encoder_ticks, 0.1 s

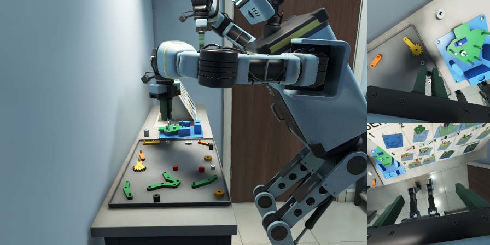R joints 158 40 -87 107 -54 105 -107, 397 -170 1146, 0 0 -100, 0 -100 0, 110. L joints 125 35 -90 98 94 -93 23, 528 161 920, 0 0 -100, -63 -77 0, 12. Torso joints 357. Base. Camera 406 1185 1181, 6 -96 -27, -100 -5 -3
3844,2500,1054,3270,1436,3247,835,110,3475,2449,1028,3161,3121,992,2313,12,357,0,0,2048

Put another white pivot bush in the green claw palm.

3844,2501,1054,3270,1437,3247,835,110,3474,2363,1030,3141,3125,998,2359,0,356,0,0,2048
